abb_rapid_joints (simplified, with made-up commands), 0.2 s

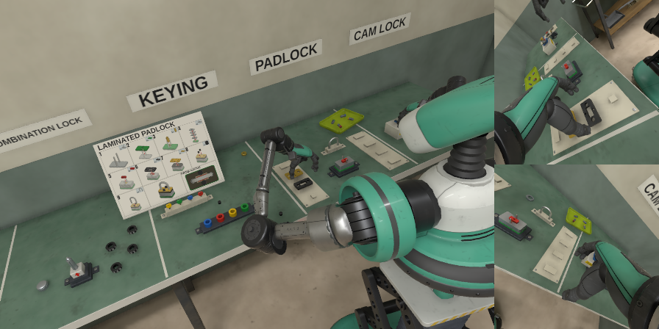R joints 94 72 -71 129 71 -77 47, 463 -202 1021, 0 -1 -100, 98 19 0, 82, tips 15 -2 124, 24 95 125, 7 95 125, -10 40 66, -22 39 59. L joints 46 50 -23 103 90 -90 -45, 477 209 936, 1 0 -100, -17 99 0, 79, tips 15 1 125, 24 -94 126, 7 -94 125, -10 -40 66, -22 -39 59. Torso joints 227. Camera -357 510 1701, 78 -9 -62, -22 -97 -13
T_ROB_R: MoveAbsJ [93.5,72.1,-71.1,129.3,71.1,-76.7,47.2], v10, fine, tool0;
T_ROB_R: g_MoveTo 82.0;
T_ROB_R: Set_thumb [15.1,-1.8,124.4];
T_ROB_R: Set_index [24.0,95.0,125.0];
T_ROB_R: Set_middle [6.7,95.4,125.2];
T_ROB_R: Set_ring [-9.8,40.2,65.7];
T_ROB_R: Set_little [-21.7,39.0,59.3];
T_ROB_L: MoveAbsJ [45.8,49.5,-23.5,103.5,89.9,-89.9,-45.5], v10, fine, tool0;
T_ROB_L: g_MoveTo 79.4;
T_ROB_L: Set_thumb [14.5,0.7,124.6];
T_ROB_L: Set_index [23.6,-93.6,125.8];
T_ROB_L: Set_middle [6.7,-93.9,125.4];
T_ROB_L: Set_ring [-9.6,-40.2,65.7];
T_ROB_L: Set_little [-21.6,-39.5,59.4];
Set_torso [227.3];

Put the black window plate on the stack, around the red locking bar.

T_ROB_R: MoveAbsJ [93.5,72.1,-71.1,129.3,71.1,-76.8,47.2], v10, fine, tool0;
T_ROB_R: g_MoveTo 82.2;
T_ROB_R: Set_thumb [15.4,-1.9,124.3];
T_ROB_R: Set_index [24.0,95.2,125.0];
T_ROB_R: Set_middle [6.7,95.6,125.2];
T_ROB_R: Set_ring [-9.8,40.3,65.8];
T_ROB_R: Set_little [-21.1,39.7,58.6];
T_ROB_L: MoveAbsJ [43.3,50.2,-23.2,103.8,89.1,-87.8,-45.9], v80, fine, tool0;
T_ROB_L: g_MoveTo 79.2;
T_ROB_L: Set_thumb [14.7,-0.3,124.6];
T_ROB_L: Set_index [23.5,-93.2,125.8];
T_ROB_L: Set_middle [6.6,-93.5,125.3];
T_ROB_L: Set_ring [-9.7,-40.4,65.4];
T_ROB_L: Set_little [-21.4,-39.7,59.1];
